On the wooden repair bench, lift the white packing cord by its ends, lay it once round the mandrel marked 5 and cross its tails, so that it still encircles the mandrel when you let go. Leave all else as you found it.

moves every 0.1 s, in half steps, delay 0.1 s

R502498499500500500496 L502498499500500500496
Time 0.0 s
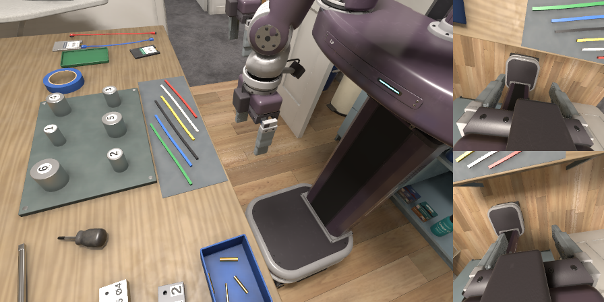C549 R509583426500600500464500593094e527459422 L514596349499600500464499593094e543476341

R494502498500494500500 L498500501500504500500
R482506499500486500491 L492504508500512500491
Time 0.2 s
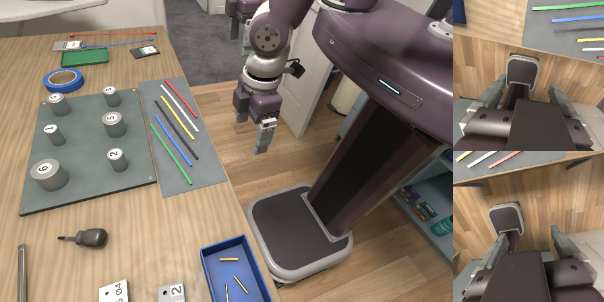C549 R508584426501600500462500593090e527459422 L514596350499600500465500594090e543476341

R461514500500470500500 L478508519500524500500
R437522502500454500489 L465514530500534500489
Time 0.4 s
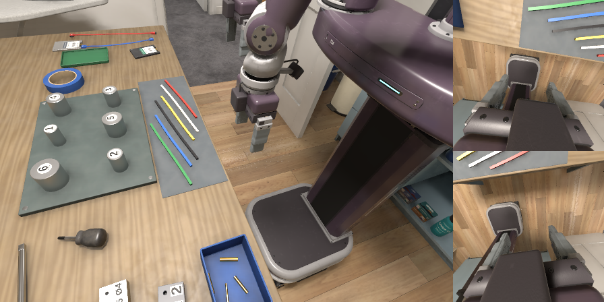C549 R504585426501600500454501589081e524461422 L512597351499600500473500596081e542478342

R417530503499440502500 L457520536500544500500
R404534502499432502488 L449522543500552500488
